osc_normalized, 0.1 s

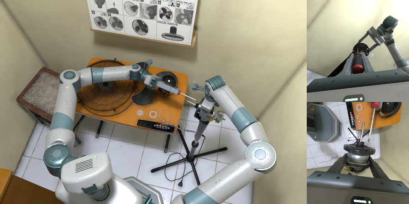R 640 -181 984, 0 -2 -100, 100 -2 0, 81. L 667 3 981, 1 -100 3, -57 2 82, 30. Base. Camera 37 -262 2259, 36 24 -90, 50 -87 -3

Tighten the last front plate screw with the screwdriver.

[0.000, 0.000, 0.000, 0.000, 0.000, 0.000, -0.12, 0.000, 0.000, 0.000, 0.001, 0.267, -0.010, 0.69, 0.000, 0.000, 0.000]
